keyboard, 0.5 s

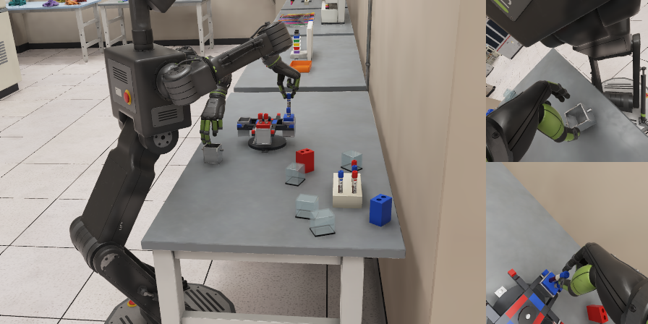R 146 565 2001, -1 100 1, 99 0 11, 5, tips 15 31 124, 16 56 125, 7 45 62, -10 42 56, -22 42 51. L -148 661 1848, 0 100 -1, 29 1 96, 66, tips 15 -6 124, 24 -87 125, 6 -88 125, -10 -41 66, -21 -39 60. Base. Camera 1606, -2 38 92, 100 5 0

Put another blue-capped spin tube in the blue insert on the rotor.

R> f39 w1 x5
